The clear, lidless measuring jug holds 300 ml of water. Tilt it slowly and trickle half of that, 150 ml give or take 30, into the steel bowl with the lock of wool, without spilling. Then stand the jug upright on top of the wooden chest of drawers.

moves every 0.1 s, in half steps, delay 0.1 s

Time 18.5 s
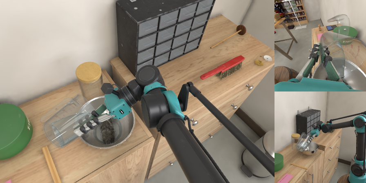C554 R464644320418538457468532589004

R502496499499500503500
hold
R502496499499500504500
hold
hold
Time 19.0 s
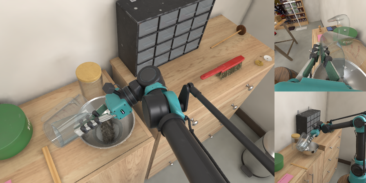C554 R465644320417536456467532589004

R501496497501500502500
hold
hold
hold
R499494498502500499500
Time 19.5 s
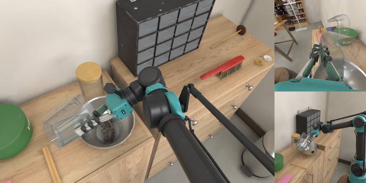C554 R465644320417535456467532589004

R497492497504500494500
R494490494507500491500
R493490492509500488500
R493488492510500488500
R491486493510500488500
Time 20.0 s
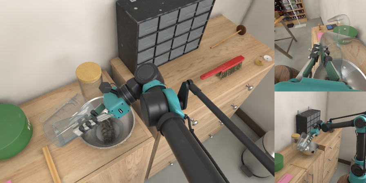C554 R464643320420543458469531590004

R491486493512500485500
R493486492511500483500
R494486494513500483500
R494486494513500483500
R494484494515500482500
